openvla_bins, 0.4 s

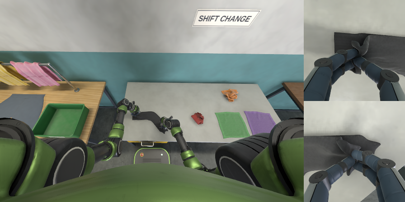R 109 236 956, 0 50 87, 65 66 -38, 0, tips 0 -7 145, 12 4 147, -12 4 147. L -159 132 1015, 0 50 87, 100 -7 4, 0, tips 0 6 145, 12 -3 147, -12 -6 147. Base. Head 0 60. Camera 1796, 0 -50 -87

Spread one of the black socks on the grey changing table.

127 137 137 128 128 128 0 128 128 128 128 128 128 128 128 128 125 136 138 128 128 128 0 128 128 128 128 128 128 128 128 128 128 128 128 128 128
